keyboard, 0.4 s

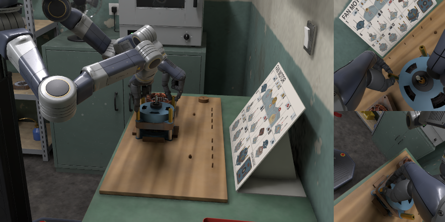R -93 512 1235, 0 100 0, -25 0 97, 0, tips 19 38 123, 16 56 124, 6 45 63, -10 43 56, -22 42 51. L 31 514 1335, 0 100 0, -96 0 27, 1, tips 14 -36 124, 16 -58 125, 7 -45 63, -10 -43 56, -22 -42 51. Base. Camera 643, 1 39 92, 100 -2 0

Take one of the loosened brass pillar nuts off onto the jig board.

R> e5 thumb 4 -15 5 index -3 14 5 middle 0 -1 1 little 0 -1 0 L> e5 thumb -4 16 5 index -2 -14 5
